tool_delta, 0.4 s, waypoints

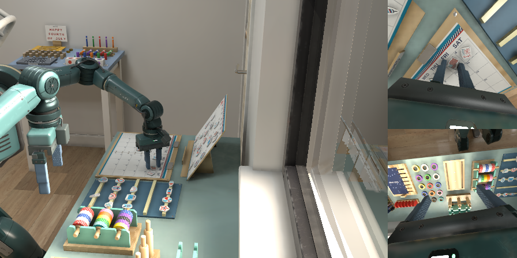R -303 499 870, 0 100 0, -5 0 100, 110. L -134 788 1449, 0 100 0, -90 0 -43, 29. Base. Camera 795, 1 41 91, 100 -2 0

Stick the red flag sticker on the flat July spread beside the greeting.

R500500500 L500500493500500500477 B500500500
